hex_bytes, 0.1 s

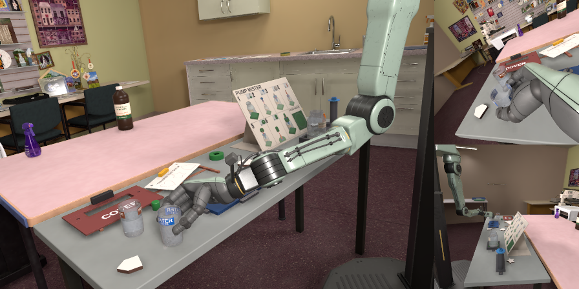R -147 408 700, -68 50 -54, -62 1 78, 46, tips 21 21 149, 28 85 150, 5 86 150, -16 80 145. Base. Camera 458, -3 31 95, 100 9 0

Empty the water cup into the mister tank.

800800800800800800BA8800800800800800800800800800800800800800800800
